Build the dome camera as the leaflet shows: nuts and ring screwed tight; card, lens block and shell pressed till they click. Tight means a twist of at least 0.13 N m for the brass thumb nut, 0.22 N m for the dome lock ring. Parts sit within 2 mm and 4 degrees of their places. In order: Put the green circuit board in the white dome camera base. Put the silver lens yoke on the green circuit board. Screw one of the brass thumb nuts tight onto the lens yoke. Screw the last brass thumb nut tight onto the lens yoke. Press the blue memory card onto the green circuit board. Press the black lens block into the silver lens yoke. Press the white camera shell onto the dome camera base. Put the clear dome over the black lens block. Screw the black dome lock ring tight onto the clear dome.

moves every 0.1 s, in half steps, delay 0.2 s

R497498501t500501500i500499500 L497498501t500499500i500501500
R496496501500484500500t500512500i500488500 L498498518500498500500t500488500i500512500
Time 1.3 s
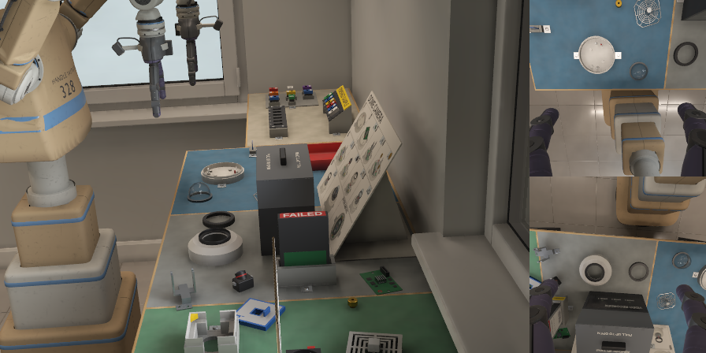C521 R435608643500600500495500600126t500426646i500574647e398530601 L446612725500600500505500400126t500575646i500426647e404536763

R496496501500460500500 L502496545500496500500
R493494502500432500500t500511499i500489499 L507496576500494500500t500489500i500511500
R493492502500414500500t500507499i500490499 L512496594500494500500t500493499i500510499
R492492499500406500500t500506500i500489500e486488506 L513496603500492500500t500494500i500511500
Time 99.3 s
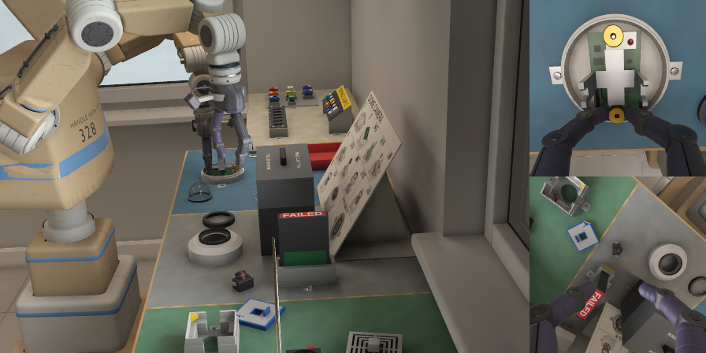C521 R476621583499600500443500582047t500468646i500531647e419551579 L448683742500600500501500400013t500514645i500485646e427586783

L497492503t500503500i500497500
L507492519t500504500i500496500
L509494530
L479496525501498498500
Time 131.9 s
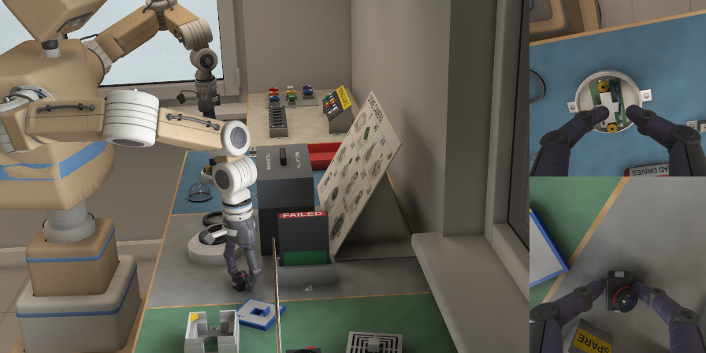C521 R477689583500600500443500582028t500477646i500522647e434593561 L451667748500600500512500599017t500517646i500483647e420580788

Rt500507498i500489496
Rt500520491i500470485
Rt500531482i500456470
Rt500534480i500453467
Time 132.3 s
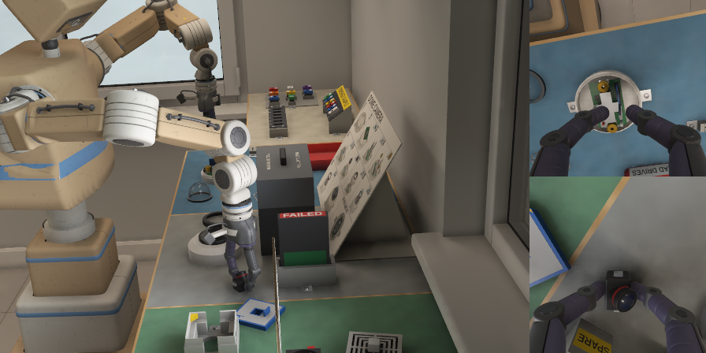C521 R477689583500600500443500582021t500480647i500518647e434593561 L451667748500600500512500599017t500517646i500483647e420580788

Rt500534480i500452466
Rt500533481
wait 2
R497482501
R497462501
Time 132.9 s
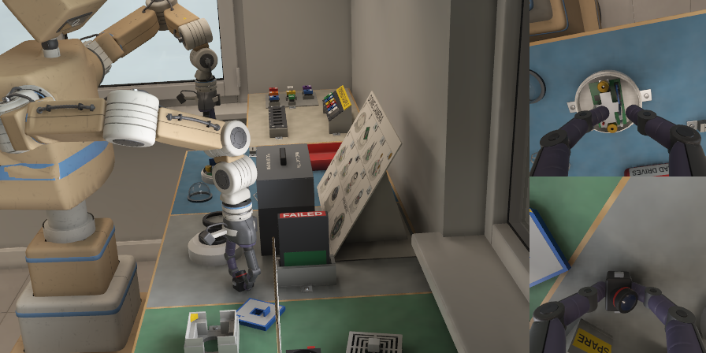C521 R477689583500600500443500582018t500482645i500518646e434593561 L451667748500600500512500599017t500517646i500483647e420580788

R497428501
R495402503
R495388515500498500500
R496386532
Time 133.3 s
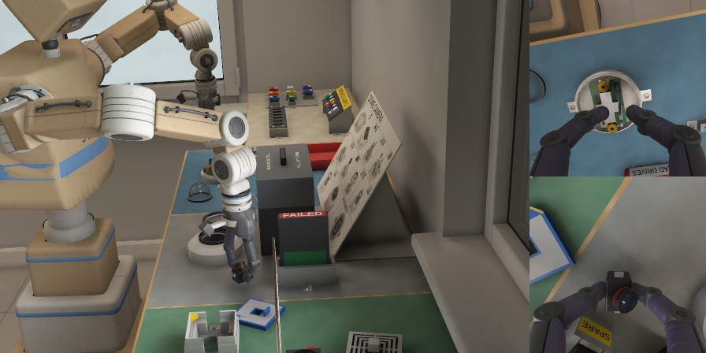C521 R477682583500600500443500582018t500482645i500518646e433588560 L451667748500600500512500599017t500517646i500483647e420580788

R495388549e494424546
R495392561499498502500e493418563
R495396570500496500500e491426568 L497498501
R493402573e489438572
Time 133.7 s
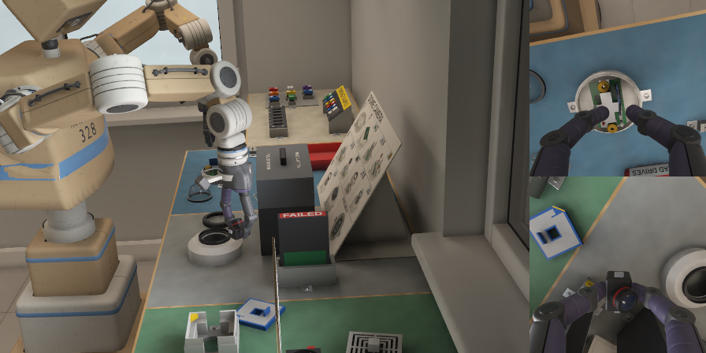C521 R477659589501600500442500581018t500482645i500518646e430575564 L451667748500600500512500599017t500517646i500483647e420579788

R492408577e489442580
R493416586501498503500e490452589
R493444601502496501500e495468593
R491474606500496500500e503490589
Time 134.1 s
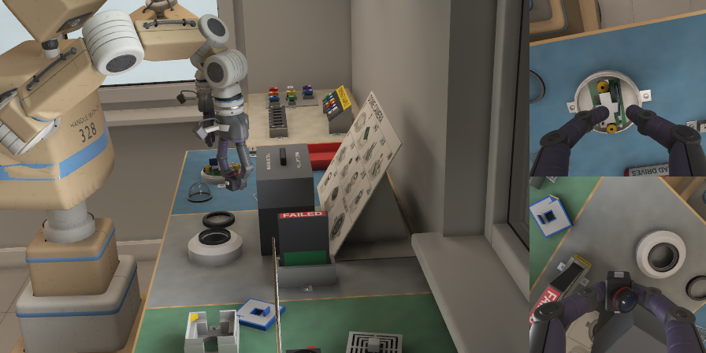C521 R476639604501600500441501580018t500482645i500518646e427560578 L451667748500600500512500599017t500517646i500483647e420580788

R491494594e507502576
R493500567
R495502534
R497500510
